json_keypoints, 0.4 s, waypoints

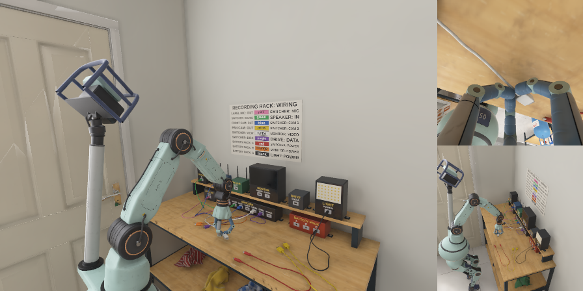R 396 -27 28, -14 -2 -99, -7 -100 3, 4, tips 0 0 131, 14 9 131, -11 6 131. Base. Camera -327 -722 628, 72 68 -15, 68 -73 -5
{"arm": {"points": [412.9, -24.4, 146.5, 396.6, -14.8, 27.3, 394.9, -38.7, 28.1], "thumb": [0.0, 0.5, 131.4], "index": [14.4, 9.0, 131.2], "middle": [-10.7, 6.3, 130.7]}, "base": [0.0, 0.0, 0.000]}

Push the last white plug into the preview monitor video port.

{"arm": {"points": [398.1, -21.7, 201.5, 386.7, -24.6, 81.6, 393.0, -44.5, 83.3], "thumb": [0.0, 2.6, 130.1], "index": [11.3, 7.0, 130.0], "middle": [-8.5, 5.2, 130.2]}}
